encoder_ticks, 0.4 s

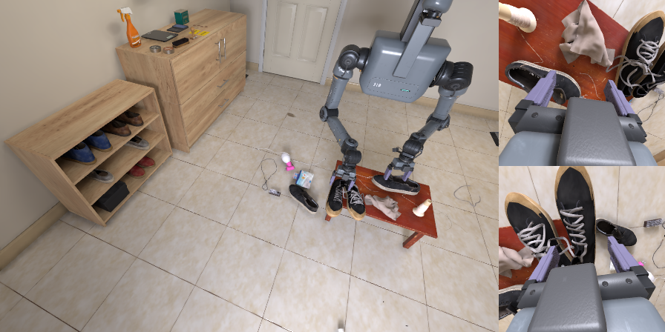R joints -3 5 -34 95 15 -83 17, 387 -73 357, 14 0 -99, 5 -100 1, 94. L joints -27 19 -21 127 7 -90 40, 269 197 427, 13 5 -99, 33 -95 0, 94. Torso joints 91. Base. Camera 1402 -261 1405, -65 -25 -72, -38 92 3
2018,2106,1660,3131,2219,1099,2236,94,1736,2261,1810,3498,2122,1026,2503,94,91,0,0,2048

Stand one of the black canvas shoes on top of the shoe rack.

2016,2101,1665,3122,2216,1109,2233,94,1737,2261,1810,3498,2122,1025,2502,94,91,0,0,2048
